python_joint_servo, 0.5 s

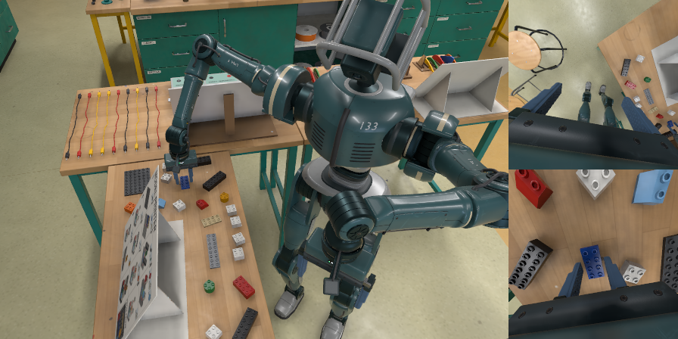R joints 42 103 -88 109 -96 45 -38, 223 -523 20, 0 0 -100, 73 -69 0, 40. L joints 116 27 -101 73 -68 98 -135, 530 160 371, 0 0 -100, 0 -100 0, 110. Torso joints 490. Base. Camera 935 243 1044, -61 -39 -69, -55 84 1
right.servo_j([0.739, 1.802, -1.542, 1.910, -1.675, 0.777, -0.660])
right.gripper.move(0.040)
left.servo_j([2.033, 0.478, -1.765, 1.270, -1.188, 1.715, -2.362])
left.gripper.move(0.110)
torso.move(0.490)
base.move(0.000, 0.000, 0.000)

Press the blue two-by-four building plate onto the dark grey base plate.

right.gripper.move(0.000)
